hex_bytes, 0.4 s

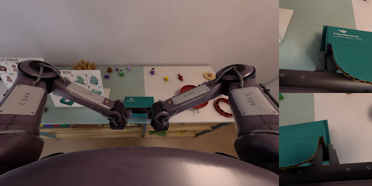R 99 595 289, -1 69 72, 100 5 -3, 14. L -102 604 295, 1 71 71, 100 -4 2, 2. Base. Head 0 54. Camera 699, 0 81 58, 100 0 0

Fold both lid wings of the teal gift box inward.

80483A6D38157CB841836800800800800800800F68800800800800800
